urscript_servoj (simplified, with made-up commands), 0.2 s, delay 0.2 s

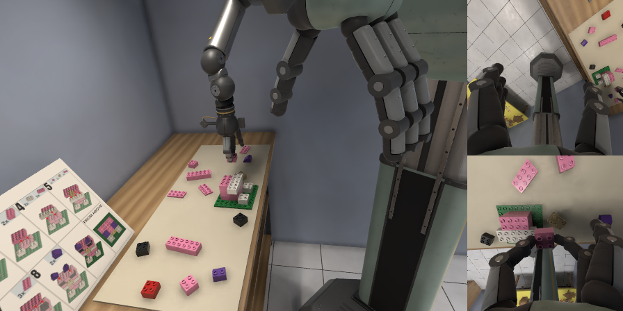R joints 56 103 -99 127 -51 -18 -114, 221 -475 134, 0 -1 -100, -75 -66 1, 27, tips 0 -24 145, 23 78 145, 0 21 146, -23 84 143. L joints 132 19 -110 113 -69 34 -86, 440 51 452, 0 0 -100, 0 -100 0, 126, tips 0 76 145, 23 -74 147, 0 -74 147, -23 -74 147. Torso joints 884. Base. Camera 673 204 555, -50 -73 -46, -79 60 -11
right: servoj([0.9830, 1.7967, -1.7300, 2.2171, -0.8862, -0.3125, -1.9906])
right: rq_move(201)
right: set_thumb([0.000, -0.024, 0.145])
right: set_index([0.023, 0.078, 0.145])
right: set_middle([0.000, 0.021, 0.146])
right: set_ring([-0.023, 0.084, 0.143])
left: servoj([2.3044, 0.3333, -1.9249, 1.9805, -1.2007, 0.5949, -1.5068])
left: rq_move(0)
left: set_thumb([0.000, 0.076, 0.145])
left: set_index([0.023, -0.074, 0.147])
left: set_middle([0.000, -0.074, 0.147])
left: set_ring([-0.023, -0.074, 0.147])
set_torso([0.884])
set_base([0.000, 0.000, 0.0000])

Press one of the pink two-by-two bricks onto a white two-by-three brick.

right: servoj([0.9496, 1.6452, -1.7420, 2.2213, -0.8781, -0.4126, -1.8128])
right: rq_move(231)
right: set_thumb([0.000, -0.014, 0.142])
right: set_index([0.023, 0.079, 0.144])
right: set_middle([0.000, 0.007, 0.142])
right: set_ring([-0.023, 0.089, 0.140])
left: servoj([2.3049, 0.3335, -1.9233, 1.9832, -1.2006, 0.5945, -1.5035])
set_base([0.000, 0.000, 0.0004])
